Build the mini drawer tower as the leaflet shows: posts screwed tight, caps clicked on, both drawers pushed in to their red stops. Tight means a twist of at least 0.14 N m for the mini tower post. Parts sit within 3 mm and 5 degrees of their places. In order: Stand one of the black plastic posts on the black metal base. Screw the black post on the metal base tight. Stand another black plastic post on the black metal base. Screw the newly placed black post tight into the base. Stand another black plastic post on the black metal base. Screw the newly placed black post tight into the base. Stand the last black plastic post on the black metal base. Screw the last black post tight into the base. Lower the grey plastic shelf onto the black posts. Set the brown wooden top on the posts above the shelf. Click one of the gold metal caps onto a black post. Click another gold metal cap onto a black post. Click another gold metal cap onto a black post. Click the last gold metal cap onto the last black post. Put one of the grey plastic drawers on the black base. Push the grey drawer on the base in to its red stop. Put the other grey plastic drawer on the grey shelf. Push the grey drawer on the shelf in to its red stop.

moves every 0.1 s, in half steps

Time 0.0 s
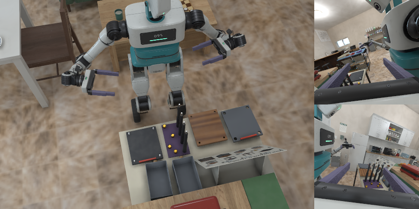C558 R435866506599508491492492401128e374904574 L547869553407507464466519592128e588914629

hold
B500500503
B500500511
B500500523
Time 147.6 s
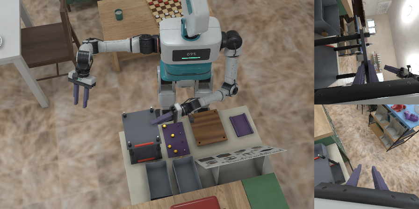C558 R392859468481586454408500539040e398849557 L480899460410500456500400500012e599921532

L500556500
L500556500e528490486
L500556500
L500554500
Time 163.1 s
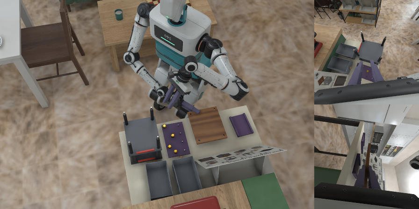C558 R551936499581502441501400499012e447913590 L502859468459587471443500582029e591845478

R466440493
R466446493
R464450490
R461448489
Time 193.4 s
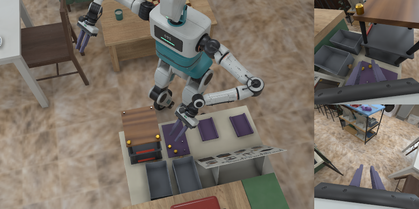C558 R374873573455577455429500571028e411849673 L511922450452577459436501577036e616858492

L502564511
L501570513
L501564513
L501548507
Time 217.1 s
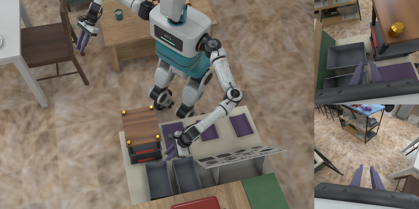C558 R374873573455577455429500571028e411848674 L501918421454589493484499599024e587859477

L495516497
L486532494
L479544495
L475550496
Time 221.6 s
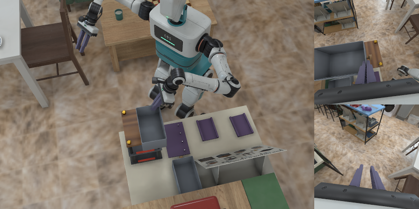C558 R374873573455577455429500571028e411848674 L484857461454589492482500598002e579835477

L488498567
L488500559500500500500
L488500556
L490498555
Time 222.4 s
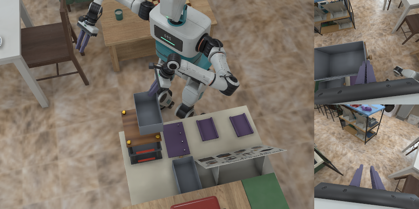C558 R374873573455577455429500571028e411848674 L480857482455589492482500598002e577832478

hold
L496498522
L492500548
L490500558
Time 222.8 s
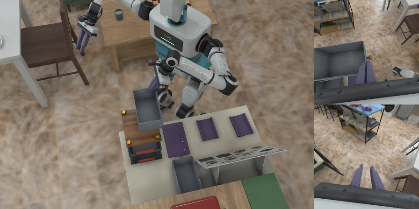C558 R374873573455577455429500571028e411848674 L479857489455589492482500598002e575831478

L490500558
L488500559
L487502563
L486504577
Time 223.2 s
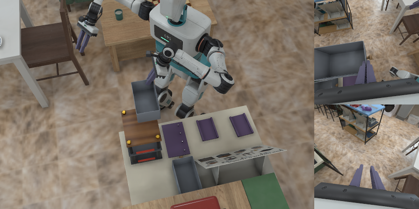C558 R374873573455577455429500571028e411848674 L476857502455589492482500598002e570828478

L485506588
L484508590
L483510585499500501500
L483514574
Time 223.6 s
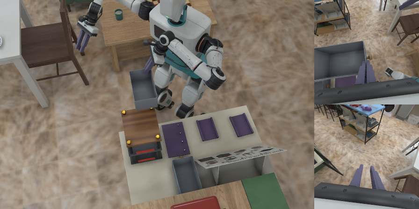C558 R374873573455577455429500571028e411848674 L472859522454589491482500598002e559822480

L485518564
L485532562
L483546561500500500500
L482552549e457498512
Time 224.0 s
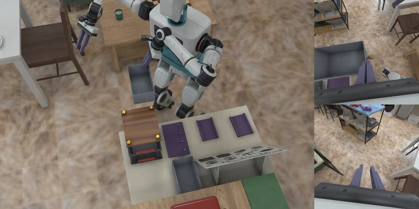C558 R374873573455577455429500571028e411848673 L469868535455589491482500598002e548820484

L484554530e468506507
L486568518e473520500
L484584512
L483588505
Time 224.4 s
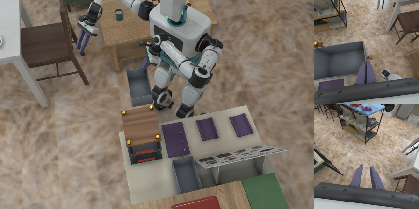C558 R374873573455577455429500571028e411848673 L465884539455589492482500598002e541824484

L487584501
L490572498
L490564498
L490560495
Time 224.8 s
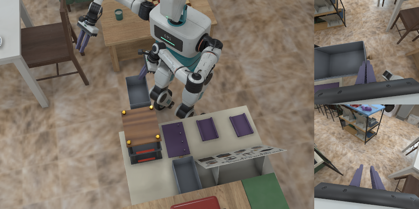C558 R374873573455577455429500571028e411848673 L462900539455589492482500598002e537833483

L490560495
L492558494e489528499
L492554494e490524501
L492552494
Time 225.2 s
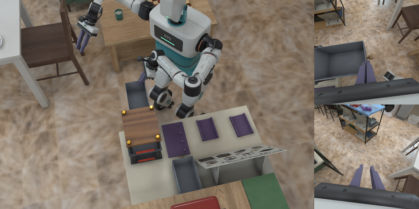C558 R374873573455577455429500571028e411848674 L460913537455589492482500598002e535840483

L492554494500498500500
L490562492
L491570490
L492562488
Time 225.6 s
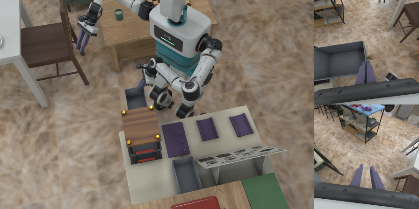C558 R374873573455577455429500571028e411849673 L458928536455589492481499598002e533850482

L493544493e494520503
L497522497
L500506500
hold
hold
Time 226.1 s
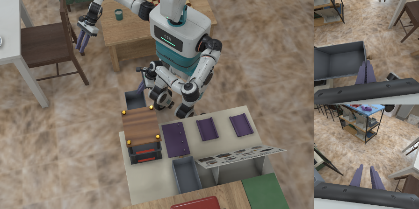C558 R374873573455577455429500571028e411849673 L458932535455589492481499598002e532853483

L502500487497500500500
L504500475
L508500464
L509500457
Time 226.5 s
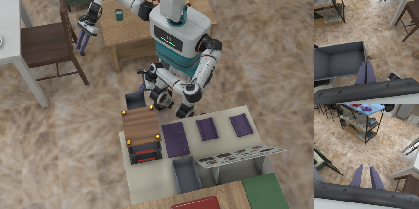C558 R374873573455577455429500571028e411849673 L459932530455589491481500598002e536852481

L510500451
L510500445
L512500441
L510500440e545488487
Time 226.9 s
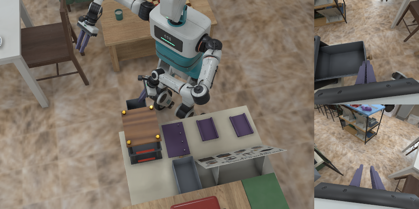C558 R374873573455577455429500571028e411849673 L461933519455589492481500598002e546852477

L512500441e542484489
L512500444
L510502454
L506500462
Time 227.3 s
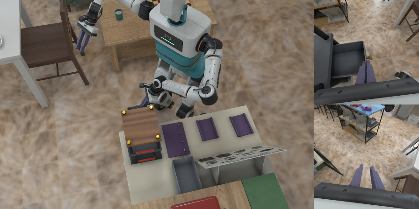C558 R374873573455577455429500571028e411848674 L463933507455589492481500598002e555850475

L504500469
L506500473
hold
L502500496
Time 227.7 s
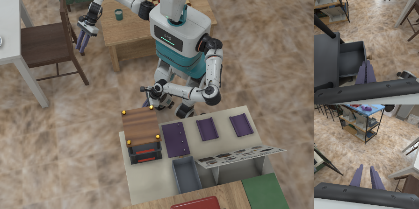C558 R374873573455577455429500571028e411848674 L464933501455589491481500598002e558849475

hold
hold
L499502496
L499504493500500500519
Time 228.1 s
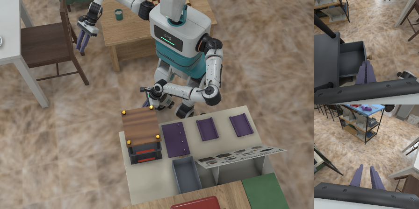C558 R374873573455577455429500571028e411848674 L464934501455589491481500598002e558850475

L500504494
L500502497
hold
hold
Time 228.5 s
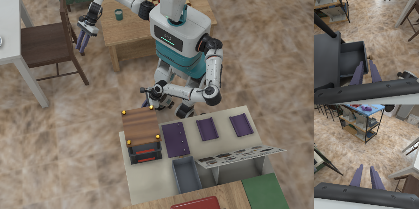C558 R374873573455577455429500571028e411848674 L464934500455589491481500598021e559850475

hold
L501498501
L510482502
L518464502
L524452506500500500503
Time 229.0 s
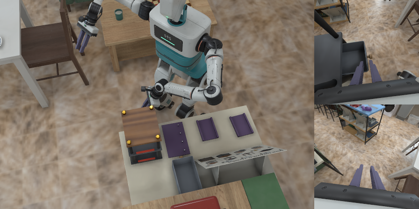C558 R374873573455577455429500571028e411848674 L466930501455589491481500598021e561848475

L525450507500498500532e525468501
L516464509499492499500
L508482512499486499540
L500492518497476503540
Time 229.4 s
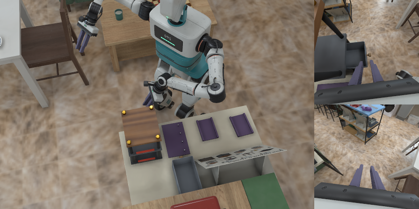C558 R374873573455577455429500571028e411849673 L470922503455589488475501597038e563843475

L499496523496466504532
L499498525496462504500
L496500525494462503500
L496504525494462503500
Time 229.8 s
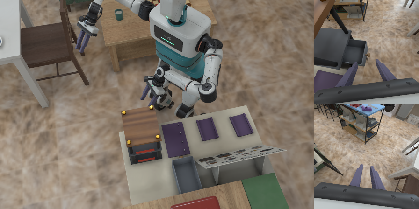C558 R374873573454577455429500571028e411849673 L470922508458587473450503587070e551845476

L494508524496460504500e419510524
Re501498501 L490514519496458504500
L488520516494456503500
L485524511493456504500
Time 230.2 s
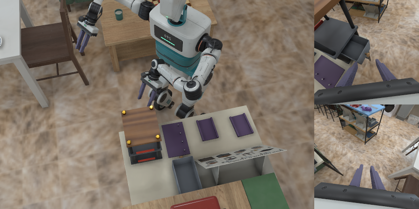C558 R374873573454577455429500571028e411848674 L467925512467584457425505566070e533848483

L483526505494458505500
L482524498496460504500
L483522493496460504500
L484522491493460504500
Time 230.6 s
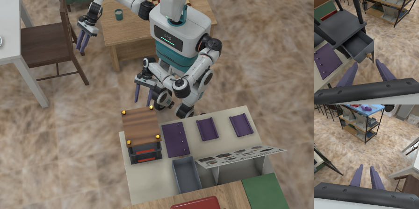C558 R374873573454577455429500571028e411848674 L464930512481582446408504539070e520855490

L482524489493460504500
L482526489496458504500e458514540
L481524488494456505500e457506544
L481522488494456505500e462514542
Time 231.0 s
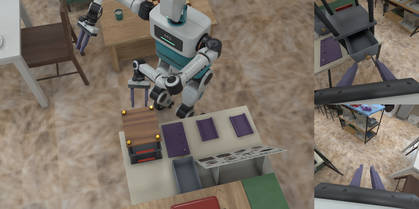C558 R374873573454577455429500571028e411848674 L460936509498578438400503507070e511860500

L485522489496460504500
L490518482496470504500
L493510480497480503500
L498506486
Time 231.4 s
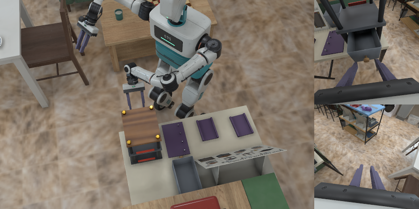C558 R374873573454577455429500571028e411849673 L457939506512577437402501482070e506864506

hold
hold
hold
L501500486
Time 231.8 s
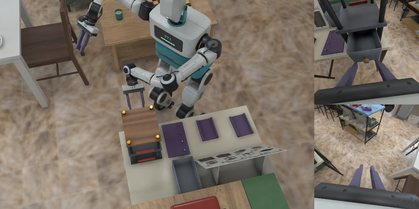C558 R374873573455577455429500571028e411849673 L457940505512577437402500482070e506864505

L504500472
L508500464
L506500462
L506500459500498500500
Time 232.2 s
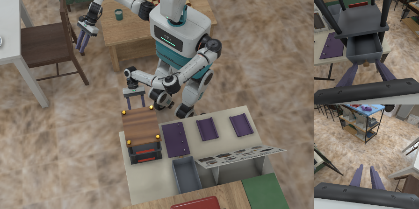C558 R374873573455577455429500571028e411849673 L458940498512577437402500482070e509863501

L508500461
L508500461
L508500461
L508500461
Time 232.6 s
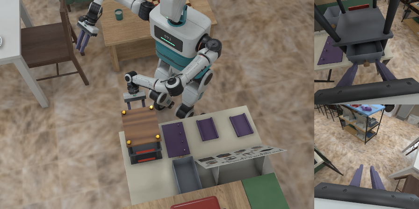C558 R374873573455577455429500571028e411849673 L460940490512577437402500481070e513862497

L508500464
L506500468
L506500473
L504500478
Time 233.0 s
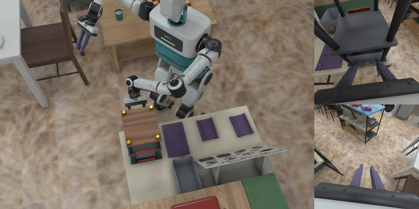C558 R374873573455577455429500571028e411849673 L462940483512577437402500481070e516861494

L502500485
hold
L500500497
hold
hold
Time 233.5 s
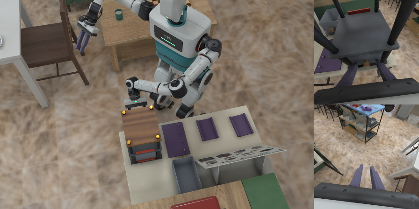C558 R374873573455577455429500571028e411849673 L462940481512577437402500481070e517861493

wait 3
L501502501
hold
hold
L500500500
hold
L498500510
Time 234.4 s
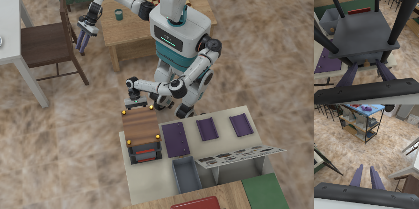C558 R374873573455577455429500571028e411849673 L462940481512577437402500481070e517861493

L494500529
L493498546501500501486
L498492555
L512484546501500501460
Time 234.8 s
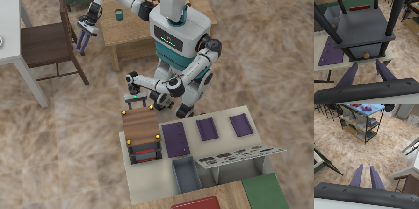C558 R374873573455577455429500571028e411849673 L461939491512577437402500481070e514862496

L525474528503500500460
L542462514506500500460
L560450513508498500500e537442464
L579438510511498501500e550422460
